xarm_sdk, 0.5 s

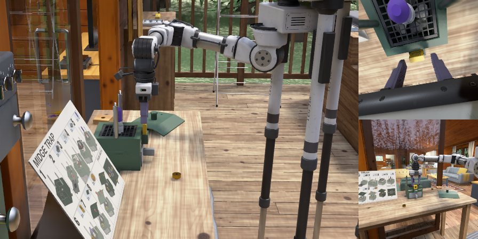R 714 119 956, 0 0 -100, -26 -96 0, 52. Base. Camera 1023 1637 1504, -25 -91 -34, -96 27 1
arm.set_servo_cartesian([713.7, 118.5, 956.4, -179.9, -0.2, -15.3])
arm.set_gripper_position(400)
base.move(0.0, 0.0, 0.0)

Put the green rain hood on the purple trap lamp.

arm.set_servo_cartesian([684.3, 24.4, 967.6, -180.3, -0.4, -23.8])
base.move(-0.2, 0.2, 0.0)
